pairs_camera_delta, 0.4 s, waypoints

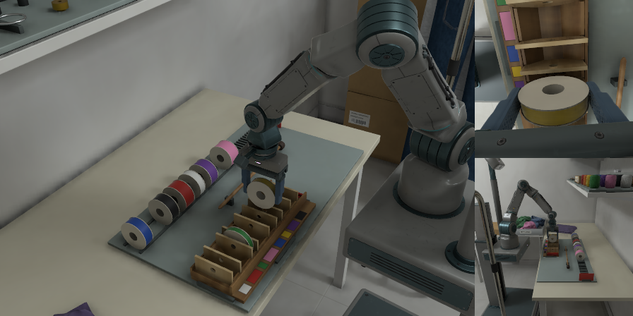R 62 87 1219, 2 82 57, -85 -29 44, 79. Base. Camera 897, -2 -82 -57

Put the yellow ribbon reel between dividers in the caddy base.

position x=-1 y=+11 z=+8 rotation rx=+0.4 ry=-0.4 rz=-0.2 grip=-8
